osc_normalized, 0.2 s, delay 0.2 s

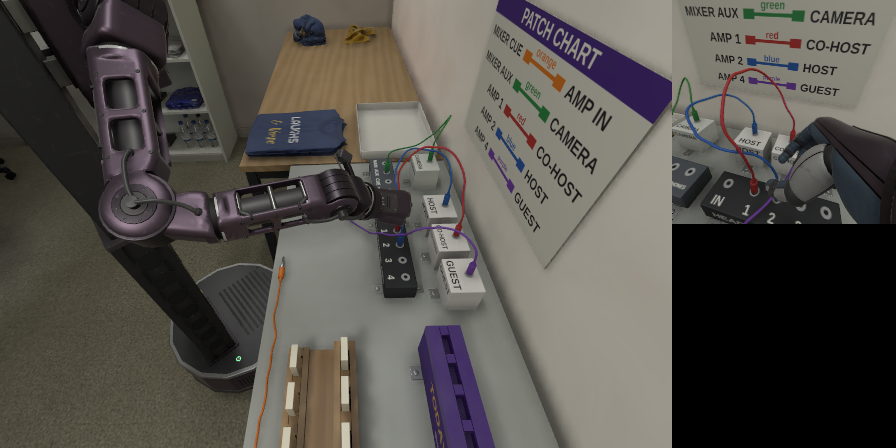R 332 -500 181, 46 39 -80, 69 -72 4, 13, tips 12 21 104, 13 57 105, 5 37 62, -8 33 56, -18 33 50. Base. Camera -52 -793 630, 43 54 -72, 75 -66 -4

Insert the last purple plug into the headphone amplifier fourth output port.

[0.023, 0.188, -0.143, -0.020, 0.024, 0.231, 0.69, 0.000, 0.000, 0.000, 0.000, 0.000, 0.000, 0.000, 0.000, 0.000, 0.000, 0.000, 0.000, 0.000, 0.000, 0.000, 0.000, 0.000, 0.000]
